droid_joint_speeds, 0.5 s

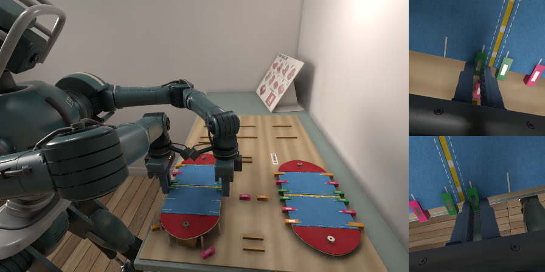R joints 101 0 -104 101 -82 75 -82, 332 80 52, 0 0 -100, 0 -100 0, 11. L joints 86 23 -89 82 -93 90 60, 510 81 52, 0 0 -100, 0 100 0, 11. Torso joints 329. Base. Camera 553 -434 494, -16 88 -45, 99 15 -7

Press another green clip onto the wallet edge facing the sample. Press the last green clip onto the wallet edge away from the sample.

[0.03, -0.01, -0.02, -0.02, -0.06, 0.00, 0.01, 1.00, -0.01, 0.00, 0.00, 0.02, 0.06, 0.06, -0.01, 1.00, 0.000, 0.000, 0.000, 0.000]
